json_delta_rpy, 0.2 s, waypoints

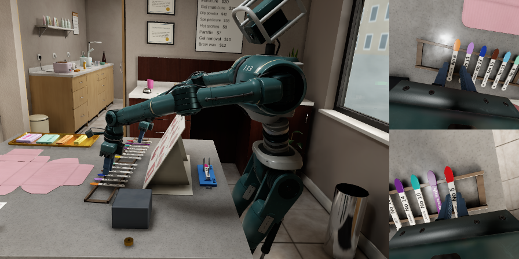R 584 -395 24, 27 -3 -96, -8 -100 1, 12. L 635 134 77, 19 -3 -98, -10 -100 1, 28. Base. Camera 375 1177 547, -6 -96 -28, -100 4 5

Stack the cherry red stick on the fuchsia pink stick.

{"right": {"position": {"x": -3.0, "y": 3.5, "z": 24.3}, "rotation": {"roll": 0.0, "pitch": 0.2, "yaw": -1.0}, "grip": 0.00}, "left": {"position": {"x": -0.1, "y": 0.0, "z": 0.1}}, "base": {"forward": -0.1, "left": 0.0, "turn_left": 0.0}}
